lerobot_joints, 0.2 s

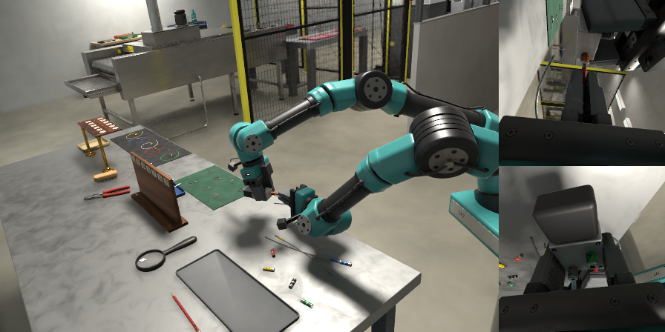R joints -6 60 51 -11 83 46, 774 -216 89, -21 13 -97, -57 -82 1, 44. L joints -15 64 83 125 51 104, 713 -192 83, 53 -85 0, -4 -2 100, 4. Camera 855 826 673, -4 -91 -42, -99 9 -11
{"right_j1.pos": -5.7, "right_j2.pos": 60.0, "right_j3.pos": 50.9, "right_j4.pos": -10.9, "right_j5.pos": 82.8, "right_j6.pos": 45.7, "right_grip.pos": 47, "left_j1.pos": -15.0, "left_j2.pos": 64.3, "left_j3.pos": 83.0, "left_j4.pos": 125.5, "left_j5.pos": 50.8, "left_j6.pos": 103.9, "left_grip.pos": 5}

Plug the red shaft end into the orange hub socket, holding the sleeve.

{"right_j1.pos": -5.8, "right_j2.pos": 60.0, "right_j3.pos": 50.9, "right_j4.pos": -10.8, "right_j5.pos": 82.8, "right_j6.pos": 45.7, "right_grip.pos": 36, "left_j1.pos": -15.0, "left_j2.pos": 64.2, "left_j3.pos": 83.2, "left_j4.pos": 125.4, "left_j5.pos": 50.9, "left_j6.pos": 104.0, "left_grip.pos": 0}
